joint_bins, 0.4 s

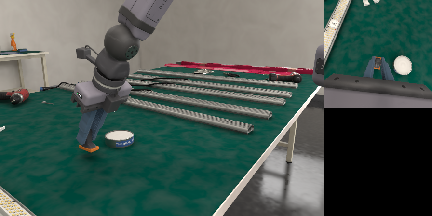R joints 19 59 84 118 -17 86, 609 -264 805, 35 -39 -85, -75 -67 0, 21. Torso joints 825. Camera 534 420 1065, -16 -95 -27, -99 17 -1

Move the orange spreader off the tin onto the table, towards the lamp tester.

125 140 119 120 127 139 35 128
